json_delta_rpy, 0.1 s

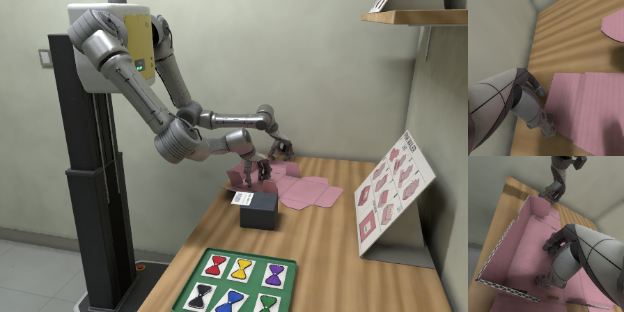R 507 107 818, 1 1 -100, 56 83 1, 59, tips 12 13 134, 25 88 136, 6 89 136, -11 89 131. L 588 379 808, -16 -7 -98, -90 -40 17, 27, tips 15 -21 122, 17 -80 123, 7 -47 80, -11 -44 72. Base. Camera 667 -1251 1430, -17 92 -35, 98 18 -1

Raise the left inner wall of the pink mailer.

{"right": {"grip": 0.42, "index": {"index_x": -0.2, "index_y": -0.1, "index_z": -1.0}}, "left": {"position": {"x": -1.0, "y": -3.1, "z": 0.4}}}
